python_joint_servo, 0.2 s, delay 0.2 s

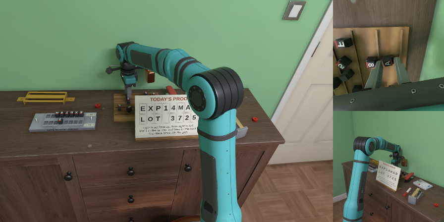R joints -30 16 93 0 71 101, 705 373 37, 0 -1 -100, 94 34 0, 27. Camera -249 284 745, 76 -9 -64, -4 -99 9
arm.servo_j([-0.526, 0.280, 1.620, -0.004, 1.243, 1.755])
arm.gripper.move(0.027)

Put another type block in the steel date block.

arm.servo_j([-0.526, 0.283, 1.626, -0.004, 1.233, 1.756])
